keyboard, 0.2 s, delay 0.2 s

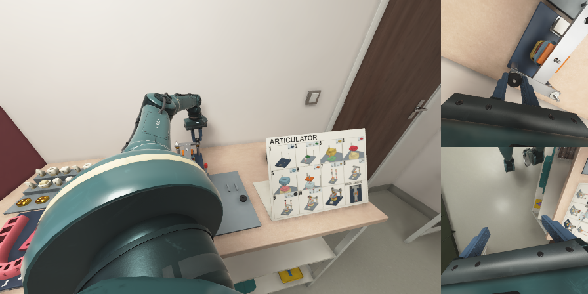R 386 141 -36, 0 100 0, -50 0 86, 110. L -128 396 708, 0 100 0, -90 0 -44, 27. Base. Head 60 32. Camera 513, 0 53 85, 100 0 0

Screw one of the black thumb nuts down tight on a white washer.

L> e22 x6
